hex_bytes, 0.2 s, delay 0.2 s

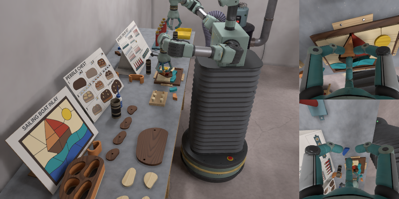R 179 757 2127, 0 100 0, 69 0 -73, 34, tips 0 -25 133, 22 12 133, -22 13 133. L 98 935 1757, 0 100 0, -12 0 99, 23, tips 0 20 133, 17 -10 132, -16 -9 133. Base. Camera 981, 0 55 83, 100 0 0

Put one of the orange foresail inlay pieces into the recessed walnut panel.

800800800800800800C348008008008008008008008008007FB801839800800800F22800800800800800800800800800800800800
